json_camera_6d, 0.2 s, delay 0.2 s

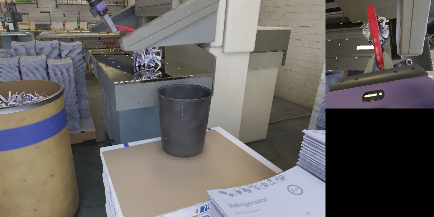R -258 -408 1230, 44 70 57, 54 30 -79, 22. Camera 1158, 0 -93 -36
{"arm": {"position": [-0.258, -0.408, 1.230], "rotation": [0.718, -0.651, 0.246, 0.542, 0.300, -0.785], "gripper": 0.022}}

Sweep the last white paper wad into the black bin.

{"arm": {"position": [-0.293, -0.428, 1.298], "rotation": [0.635, -0.732, 0.249, 0.613, 0.281, -0.738], "gripper": 0.000}}
